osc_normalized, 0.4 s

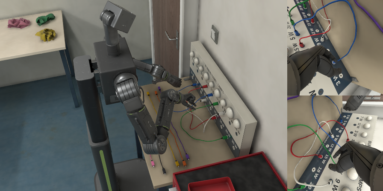R 453 -65 168, 66 -45 -60, 45 88 -16, 11, tips 12 22 104, 12 56 105, 6 36 63, -8 33 55, -18 32 50. L 457 252 90, 55 57 -61, -53 80 28, 12, tips 13 -22 105, 13 -57 106, 5 -36 62, -8 -34 55, -18 -33 50. Base. Camera -55 -1282 1440, 13 73 -67, 97 -23 -6

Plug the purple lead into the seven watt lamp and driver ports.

[-0.200, -0.357, -0.165, 0.120, -0.048, -0.418, 0.73, 0.000, 0.000, 0.000, 0.000, 0.000, 0.000, 0.000, 0.000, 0.000, 0.000, 0.000, 0.000, 0.000, 0.000, 0.000, -0.211, 0.115, -0.020, -0.082, -0.100, 0.414, 0.71, 0.000, 0.000, 0.000, 0.000, 0.000, 0.000, 0.000, 0.000, 0.000, 0.000, 0.000, 0.000, 0.000, 0.000, 0.000, 0.000, 0.000, 0.000]
